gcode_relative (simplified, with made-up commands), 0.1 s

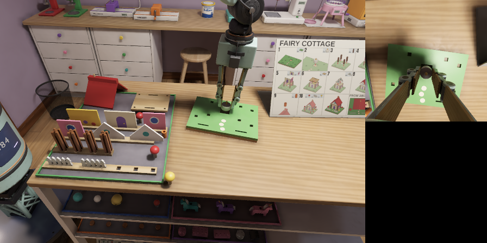R 947 195 71, -1 0 -100, 98 -20 -1, 35. Camera 806 -521 578, -3 75 -66, 100 6 2

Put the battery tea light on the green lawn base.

G91 G1 X0.0 Y0.0 Z0.0 A0.0 B0.0 C0.0 S25.7
